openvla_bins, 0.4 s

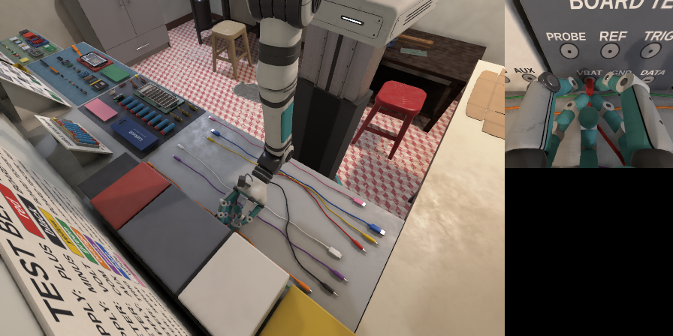R -62 157 672, -55 83 -6, -21 -7 97, 22, tips 0 -28 147, 28 -9 147, 6 5 146, 12 -17 93, -5 -5 146. Base. Camera 669, -3 -60 -80

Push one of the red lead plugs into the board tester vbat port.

128 127 129 128 128 128 37 128 128 128 128 128 128 131 130 129 128 128 128 120 129 131 128 128 128
